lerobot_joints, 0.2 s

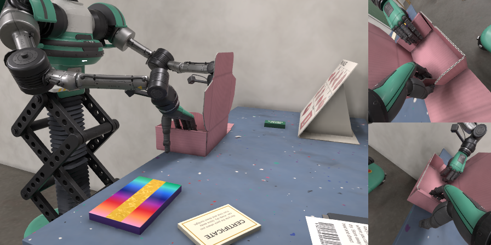R joints 55 35 -49 67 91 -74 -72, 550 -165 810, 1 4 -100, 6 100 4, 75, tips 16 4 126, 21 97 127, 3 92 126, -13 94 122, -28 105 102. L joints 60 14 -49 55 67 -73 -66, 596 71 798, 11 17 -98, -4 99 17, 13, tips 14 -42 122, 22 -58 124, 5 -83 122, -13 -89 121, -28 -74 109. Torso joints 258. Base. Camera 890 -914 1089, -37 89 -25, 92 38 1
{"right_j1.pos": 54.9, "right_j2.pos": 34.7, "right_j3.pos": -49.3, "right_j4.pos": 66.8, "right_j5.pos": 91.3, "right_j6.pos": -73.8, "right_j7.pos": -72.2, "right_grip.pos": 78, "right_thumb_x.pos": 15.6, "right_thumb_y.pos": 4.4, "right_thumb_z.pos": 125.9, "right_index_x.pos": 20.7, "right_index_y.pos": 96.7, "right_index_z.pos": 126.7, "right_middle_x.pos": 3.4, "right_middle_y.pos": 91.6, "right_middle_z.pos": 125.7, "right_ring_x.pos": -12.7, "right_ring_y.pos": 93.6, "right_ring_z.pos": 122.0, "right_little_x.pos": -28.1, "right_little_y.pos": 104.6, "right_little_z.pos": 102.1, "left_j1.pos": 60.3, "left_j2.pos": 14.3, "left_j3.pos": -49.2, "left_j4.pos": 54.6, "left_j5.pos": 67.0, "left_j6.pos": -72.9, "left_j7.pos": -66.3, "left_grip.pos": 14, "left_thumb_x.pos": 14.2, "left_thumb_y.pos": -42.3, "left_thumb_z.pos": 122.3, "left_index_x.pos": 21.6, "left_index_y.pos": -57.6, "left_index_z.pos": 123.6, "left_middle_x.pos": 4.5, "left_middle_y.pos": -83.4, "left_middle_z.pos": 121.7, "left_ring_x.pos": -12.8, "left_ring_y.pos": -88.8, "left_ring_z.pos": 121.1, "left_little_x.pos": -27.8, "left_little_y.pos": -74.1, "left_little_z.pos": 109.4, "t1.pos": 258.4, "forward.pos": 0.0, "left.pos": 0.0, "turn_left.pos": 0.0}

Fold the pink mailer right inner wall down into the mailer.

{"right_j1.pos": 54.4, "right_j2.pos": 34.3, "right_j3.pos": -47.9, "right_j4.pos": 65.0, "right_j5.pos": 93.3, "right_j6.pos": -73.9, "right_j7.pos": -74.4, "right_grip.pos": 77, "right_thumb_x.pos": 15.3, "right_thumb_y.pos": 3.6, "right_thumb_z.pos": 125.8, "right_index_x.pos": 20.8, "right_index_y.pos": 97.5, "right_index_z.pos": 127.0, "right_middle_x.pos": 3.6, "right_middle_y.pos": 89.3, "right_middle_z.pos": 125.3, "right_ring_x.pos": -12.7, "right_ring_y.pos": 93.4, "right_ring_z.pos": 122.0, "right_little_x.pos": -28.0, "right_little_y.pos": 104.1, "right_little_z.pos": 102.5, "left_j1.pos": 60.6, "left_j2.pos": 13.3, "left_j3.pos": -50.0, "left_j4.pos": 51.5, "left_j5.pos": 66.1, "left_j6.pos": -72.5, "left_j7.pos": -67.3, "left_grip.pos": 0, "left_thumb_x.pos": 15.2, "left_thumb_y.pos": -52.0, "left_thumb_z.pos": 118.5, "left_index_x.pos": 21.4, "left_index_y.pos": -53.4, "left_index_z.pos": 122.5, "left_middle_x.pos": 3.8, "left_middle_y.pos": -88.6, "left_middle_z.pos": 125.7, "left_ring_x.pos": -12.8, "left_ring_y.pos": -88.9, "left_ring_z.pos": 121.1, "left_little_x.pos": -28.0, "left_little_y.pos": -74.1, "left_little_z.pos": 109.4, "t1.pos": 257.7, "forward.pos": 0.0, "left.pos": 0.1, "turn_left.pos": 0.0}
